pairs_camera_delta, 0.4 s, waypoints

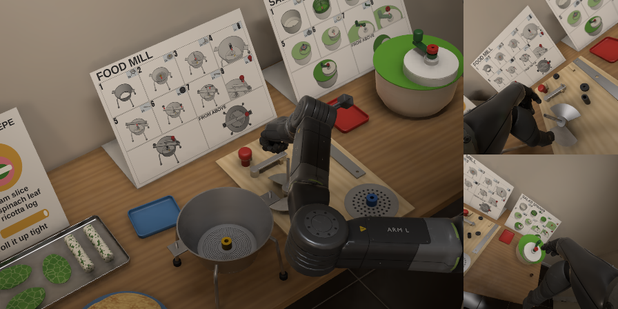R 512 -283 1548, 6 71 70, -41 -62 67, 96, tips 15 -12 123, 21 106 124, 4 106 125, -13 107 122, -28 104 102. L 124 2 1719, 6 71 70, 58 54 -60, 43, tips 15 -6 124, 15 -85 126, 6 -43 75, -10 -40 66, -21 -39 60. Base. Camera 1350, -6 -71 -70

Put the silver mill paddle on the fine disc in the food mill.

R: position x=+0 y=+0 z=+0 | L: position x=+2 y=+10 z=+10 grip=-25 thumb thumb_x=+0 thumb_y=-17 thumb_z=+0 index index_x=+0 index_y=+18 index_z=+0 middle middle_x=+0 middle_y=+0 middle_z=+0 ring ring_x=+0 ring_y=+0 ring_z=+0 little little_x=+0 little_y=+0 little_z=+0 | base forward=+0 left=+0 turn_left=+0.0
